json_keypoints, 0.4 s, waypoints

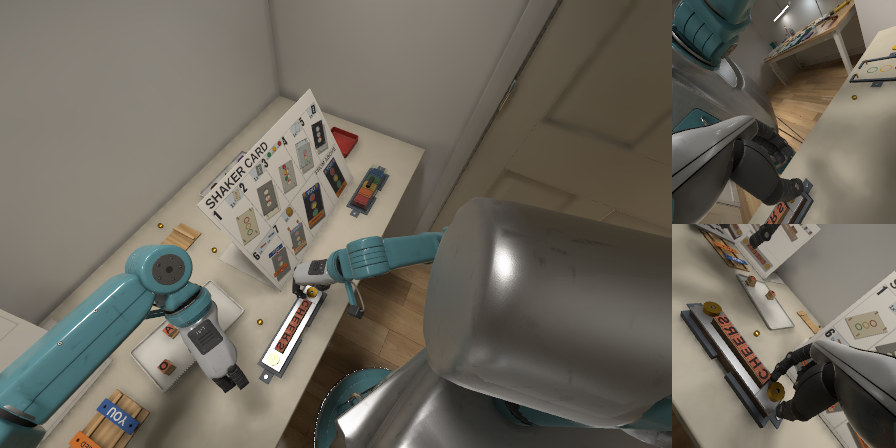R 393 30 847, 0 0 -100, 74 68 0, 8, tips 0 31 124, 30 63 125, 7 44 70. L 325 243 943, -5 3 -100, 98 18 -5, 34, tips 15 -22 124, 24 -71 125, 6 -71 125. Base. Camera 167 146 1528, 43 -33 -84, -55 -83 4
{"right": {"points": [393.8, 30.0, 966.5, 383.0, 20.4, 846.6, 403.6, 39.3, 846.5], "thumb": [0.0, 30.6, 124.0], "index": [30.3, 63.1, 125.4], "middle": [6.7, 44.0, 70.5]}, "left": {"points": [330.8, 239.1, 1062.6, 351.0, 247.3, 941.6, 298.3, 237.9, 944.0], "thumb": [15.1, -22.4, 123.8], "index": [23.6, -70.7, 125.4], "middle": [6.4, -71.2, 125.0]}, "base": [0.0, 0.0, 0.000]}

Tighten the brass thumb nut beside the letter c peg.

{"right": {"points": [393.5, 30.1, 966.6, 385.7, 23.2, 846.6, 400.4, 36.8, 846.5], "thumb": [9.1, 40.4, 123.6], "index": [24.8, 51.5, 123.2]}, "left": {"points": [330.8, 239.0, 1062.6, 351.1, 247.3, 941.6, 298.2, 237.9, 944.0], "thumb": [15.2, -22.1, 123.9], "middle": [6.2, -72.0, 125.1]}, "base": [0.0, -0.1, 0.000]}
